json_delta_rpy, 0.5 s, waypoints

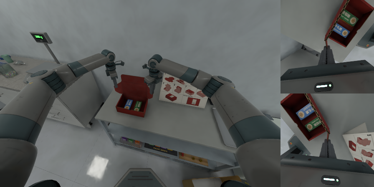R 667 -90 197, 3 -1 -100, 61 -79 2, 2. L 743 207 197, 3 -1 -100, -92 -40 -2, 2. Base. Head 0 45. Camera 139 1 717, 70 0 -71, 0 -100 0

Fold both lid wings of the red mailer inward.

{"right": {"position": {"x": -13.6, "y": 51.2, "z": -0.6}, "rotation": {"roll": 3.0, "pitch": 2.7, "yaw": -61.6}, "grip": 0.00}, "left": {"position": {"x": -36.7, "y": -37.5, "z": -0.7}, "rotation": {"roll": -1.2, "pitch": 4.2, "yaw": 61.6}, "grip": 0.00}, "head": {"pan": 0.1, "tilt": 0.0}}
